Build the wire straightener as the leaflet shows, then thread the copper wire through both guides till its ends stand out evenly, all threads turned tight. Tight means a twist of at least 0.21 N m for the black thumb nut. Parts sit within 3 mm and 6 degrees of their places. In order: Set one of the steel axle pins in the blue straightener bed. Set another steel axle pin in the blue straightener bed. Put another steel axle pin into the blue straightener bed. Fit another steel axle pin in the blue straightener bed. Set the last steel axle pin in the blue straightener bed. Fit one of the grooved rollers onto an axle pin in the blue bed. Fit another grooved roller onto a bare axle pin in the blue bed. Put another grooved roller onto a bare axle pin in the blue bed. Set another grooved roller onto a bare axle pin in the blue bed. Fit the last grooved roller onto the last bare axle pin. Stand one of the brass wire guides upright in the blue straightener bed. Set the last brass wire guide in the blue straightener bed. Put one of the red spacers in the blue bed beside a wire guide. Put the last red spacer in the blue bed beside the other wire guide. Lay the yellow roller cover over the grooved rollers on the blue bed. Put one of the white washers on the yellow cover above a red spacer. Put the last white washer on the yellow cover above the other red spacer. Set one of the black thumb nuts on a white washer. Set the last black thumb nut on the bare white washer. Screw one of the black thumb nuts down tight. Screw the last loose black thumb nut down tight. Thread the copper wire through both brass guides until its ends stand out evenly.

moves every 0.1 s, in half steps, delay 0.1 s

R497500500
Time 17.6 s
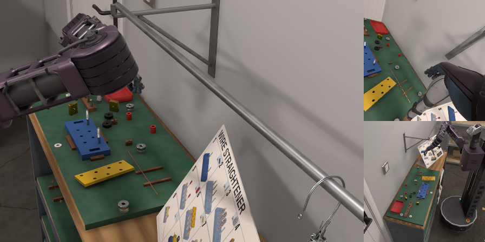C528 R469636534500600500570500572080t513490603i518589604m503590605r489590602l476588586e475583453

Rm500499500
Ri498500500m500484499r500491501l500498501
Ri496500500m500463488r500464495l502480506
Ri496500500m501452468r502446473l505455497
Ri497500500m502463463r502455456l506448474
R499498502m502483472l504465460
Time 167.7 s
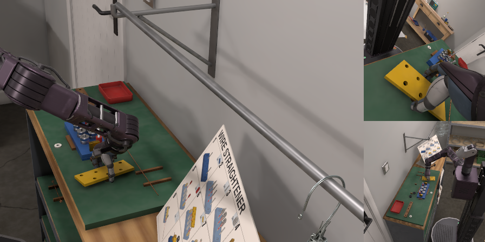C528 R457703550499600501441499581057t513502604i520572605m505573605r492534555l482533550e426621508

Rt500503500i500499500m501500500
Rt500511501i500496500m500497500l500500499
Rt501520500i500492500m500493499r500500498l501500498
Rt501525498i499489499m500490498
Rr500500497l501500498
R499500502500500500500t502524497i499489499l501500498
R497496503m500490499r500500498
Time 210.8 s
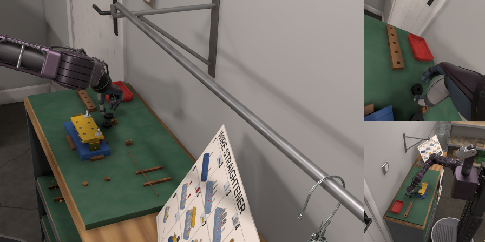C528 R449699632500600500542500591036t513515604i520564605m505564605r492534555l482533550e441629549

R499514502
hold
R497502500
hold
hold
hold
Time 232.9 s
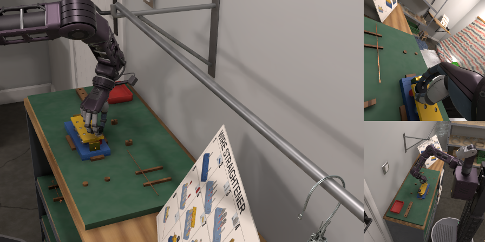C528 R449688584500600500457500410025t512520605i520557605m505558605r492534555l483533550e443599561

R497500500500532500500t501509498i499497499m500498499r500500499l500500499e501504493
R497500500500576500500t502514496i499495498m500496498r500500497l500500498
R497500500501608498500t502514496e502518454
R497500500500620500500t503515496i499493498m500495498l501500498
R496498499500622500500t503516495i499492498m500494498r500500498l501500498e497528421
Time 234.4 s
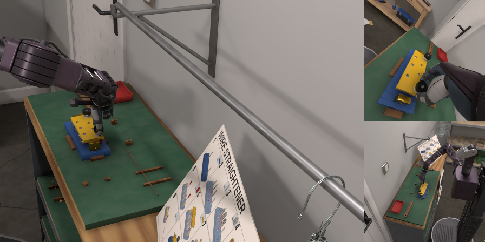C528 R449688584501600499493501600022t512522604i520557605m505557605r492535548l482534544e429609511

R496500502502570501500t503515496i499491498m499494498
R495500503500568500500t503516496m499493498r500501499
R497500503500572500500t503516495i498490497
R499500502500574500500i499492498
R499500502500584500500t504515496m500494498
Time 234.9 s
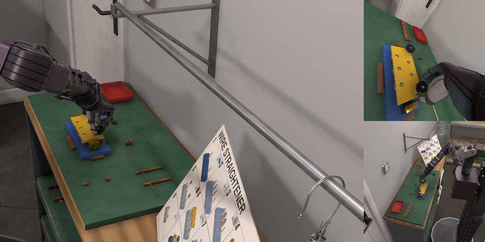C528 R449688584499600499551501586021t512522604i520557605m504556605r492536547l482535543e425612506

R499500502498600499500e505550510
R500500503500610497500t503514496
R500500503501614498500m500495498
R500500503501594498500t503513497i498493498e543518566
R500498503498554499500m500496499
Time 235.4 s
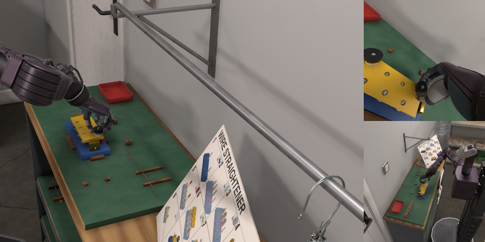C528 R449688584500600501599500512022t512521604i520556605m504556604r492536547l482535543e431621516

hold
hold
hold
R499500502500498500500t502508498i500496499m500498499
R499500502500488500500t500501500i500499500m500499500
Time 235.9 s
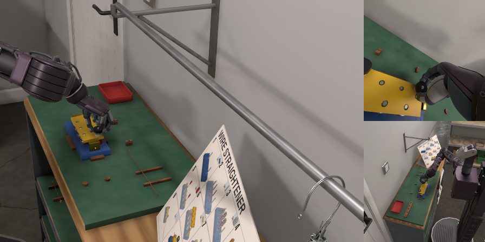C528 R449688584500600500600500509022t512521605i519556605m504556605r492536547l482535543e433621518

R499500502499450502500t500498500i500502500m500502500
R499500502499410502500t500496500i500504500m500504500
R497500500500388500500i500504500m500504500
R496500499500386500500m500503500e465468451
R499498502502402501500r500500501l500499503
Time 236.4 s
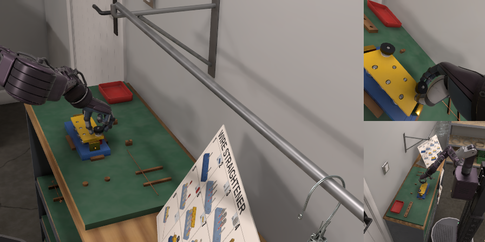C528 R448689584500600498570501572030t512517605i520561605m504560605r492536547l482535543e425616506

R500498503503422500500i500501500m501501500r500498505
R500498503503436500500m501501500r500499504l501498503
R499500502500438500500r500497504l500499504
R502498501498438499500r500498503
R499500502498438499500
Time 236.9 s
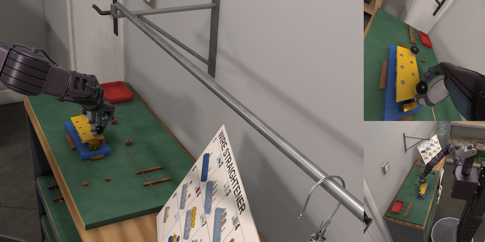C528 R449688584501600499512501599032t512517605i520561605m505561605r492533553l482533549e426611508

R497498503500438500500r500500502l501500502
R496500502502432501500
R496500502502412501500
R496500502500392500500r500501501
R497498503500382500500e537532564
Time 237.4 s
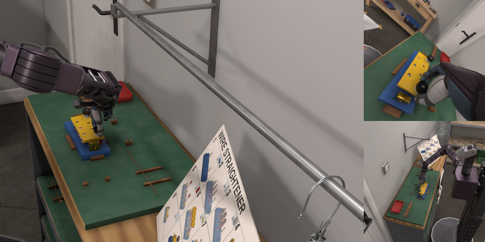C528 R449688583500600500451501587032t512517605i520561605m505562605r492533555l482533550e432614515

R497498503500380500500e541522578
R497500500500380500500e542506589
R499498502500378500500e541476602
R499498502498378499500e538454612
R499498502498378499500
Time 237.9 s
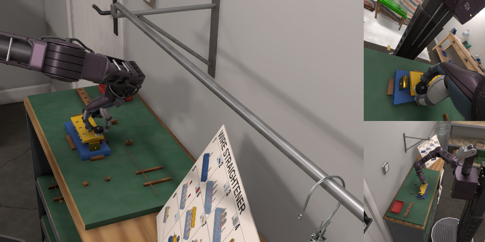C528 R448688584500600501400500501032t512517605i520561605m505562605r492534555l483533550e442613538

R500498497498378499500e515428617
R500498497498380499500e504436602
R500496497500380497500e498454575
R498498499498390499500t500505500i500495500m500496500
R498498499498432499500
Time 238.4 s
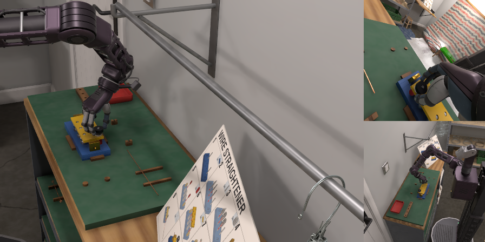C528 R448688584500600501447500415031t512517605i520561605m505561605r492534555l483533550e443600559

Rt500505500m500496500
Rt500501500i500499500m500501500
R499500502500512500500t501509498i500497499m500498499r500500499l500500499e500500500
R497500500500552500500t502516495i499493498m500494498r500500497l500500498
R497500500500594500500t502519494i499491497m500492497e503518469
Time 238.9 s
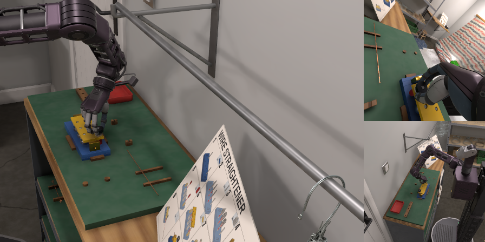C528 R449688584500600500445500416023t512522604i520557605m505558604r492534554l482533549e443600560

R498500499500618500500l501500498
R497500500500622500500t503518495i499490498m499492498r500500498l501500498
R496500499500622500500r500500498e494530410
R496500502500622500500t505518495r500500498l500500498e484536391
R497500500500622500500m500493498r500500498l500500498e475544380
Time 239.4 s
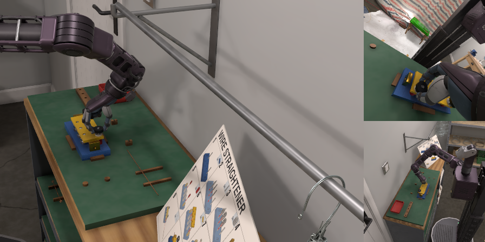C528 R449688584500600500400500503021t511522604i521556605m505556604r492534551l483533546e442607541

R497500500500620500500t504517495m500495498r500500498
R497500500500620500500t503515496i498492498m501496499r500501498l500500498
R497500500501622498500t504513497i498493498l500501498
R497500500501622498500t504512497m500497499
R497500500501616498500t503511497r499501499e453504422
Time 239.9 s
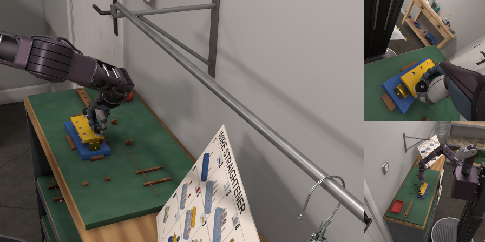C528 R449688584501600499452501588022t512522604i520557605m505556605r492534548l482534544e433610517

R497500500500598500500i499493498l500501499
R497500500500578500500
R497500503500566500500t503513497i499492498m500495499r500501499
R495500503500564500500t503515496i498490498m500494498l500501500
R495500503502566501500t503512497i498492498m500496499r500501499
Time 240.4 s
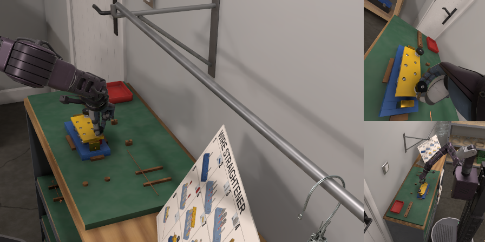C528 R449688584500600499520501598021t512522604i520557605m505556605r492536547l482535543e427608509

R497500503500568500500
R499500502500570500500t505513497i499493498
R499502502498584499500t505514496m501495498e493546496
R499500502498602499500
R499500502500616497500
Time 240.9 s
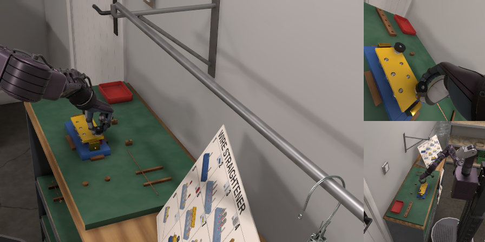C528 R449688584499600499583501556022t512523604i520557605m505557605r491536547l482535543e426617507

R500500503501620498500i499491497
R500500503501590498500t504515496e541514562
R500500503498544499500m500494498
Rt505518495i498491498
hold
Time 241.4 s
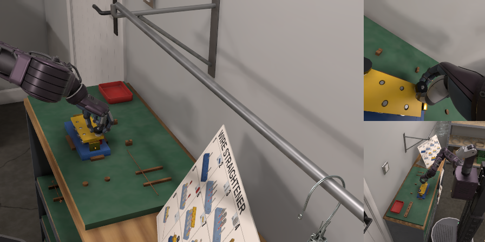C528 R449688584500600501600500508021t512522604i520556605m505556604r491536547l482535543e433621518

hold
R500500503497498500500t503512497i499494498m500496499
R500500503499488502500t500503500i500498500m500499500
R500500503499450502500t500498500i500501500m500502500
R499500502499410502500t500497500i500504500m500504500
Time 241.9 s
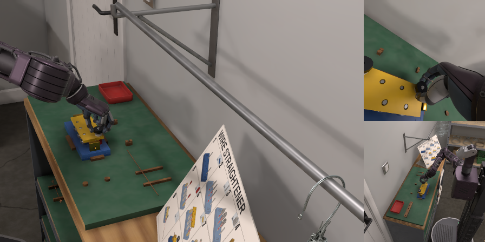C528 R449688584499600500598501521024t511520605i520557605m505557605r491536547l482535543e431620515

R497500500498386499500t500497500m500504500
R497500500500386500500
R499500502500402500500t500498500m500501500r500500501l500500501e484470476
R500498503503424500500i500501500m500501500r500499503l500498502
R500498503502436501500t501499500l501497503
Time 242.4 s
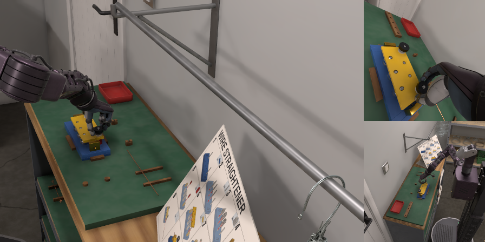C528 R448689584500600499547501588031t511517605i520561605m505561605r492536548l481535544e425614506

R500500500500438500500i500501500r500498505l500499503
R502500501498438499500r500500504l500500502e514486515
R502498501500438500500r500500503l500500502
R497498503500438500500r500500503
R496498502500432500500r500500502
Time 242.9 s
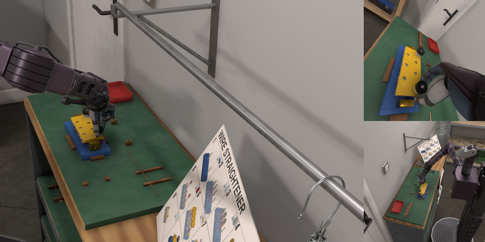C528 R449688584501600499490501600032t512517605i520562605m505561605r492534554l482533547e428611509

R496500502500412500500l501500501
R496500502502392501500r500500501l501500501e532536552
R496498505502380501500l500500501
R496500502500380500500r500499501l500500502e542514579
R499500502500378500500e545496595
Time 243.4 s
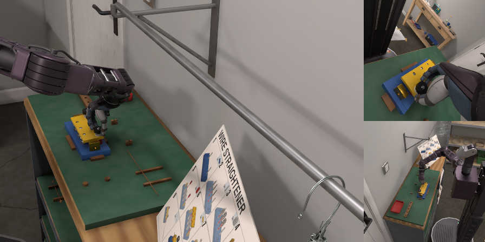C528 R448689584500600500420500559032t512517605i520562605m505561605r492534555l482533549e436617523

R499498502500380500500e543478603
R499498502498380499500e536452608
R498498499498380499500
R500496497497378497500e515426617
R500496497497378497500e506438603
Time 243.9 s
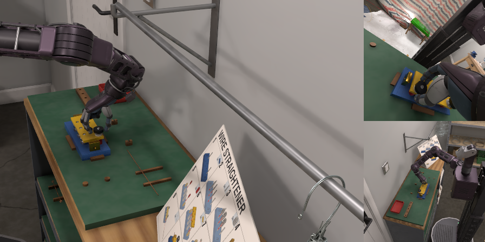C528 R448689584499600501408500461032t512517605i520562605m505561605r492534556l482533550e443607549

R501496496500378497500e498450578
R500498497500390500500t500506500i500496500m500496500
R500498497500430500500
Ri500496500m500496500
R499500502498500499500t500502499i500501500m500501500
